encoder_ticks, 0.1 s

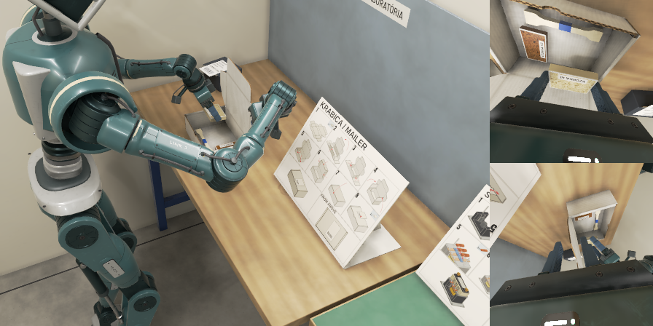R joints 59 30 -57 78 88 -75 -48, 543 -73 209, 3 59 -81, -100 8 3, 34. L joints 28 32 -42 107 27 -86 41, 488 168 114, 42 -4 -91, 8 100 -1, 79. Torso joints 479. Base. Camera -72 -1196 1136, 34 68 -65, 90 -44 1
2721,2385,1394,2939,3047,1195,1507,34,2365,2408,1567,3266,2353,1071,2510,79,479,0,0,2048

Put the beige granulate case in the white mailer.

2721,2385,1394,2940,3047,1195,1508,34,2355,2387,1552,3196,2331,1129,2494,75,479,0,0,2048
